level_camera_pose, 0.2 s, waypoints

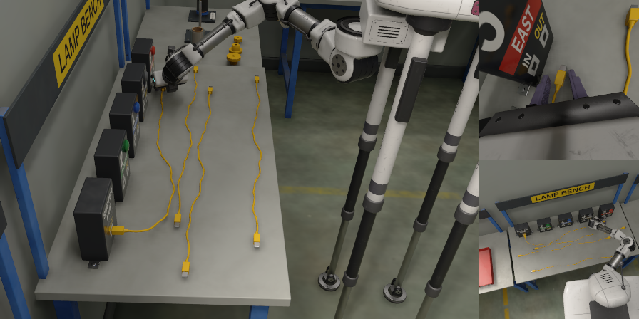R -216 883 1578, -31 70 64, 90 1 43, 36. Base. Camera 899, 3 60 80, 100 -6 0
R446721645469570564590501543036 B500500500

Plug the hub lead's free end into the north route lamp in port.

R446721645469570564590501543000
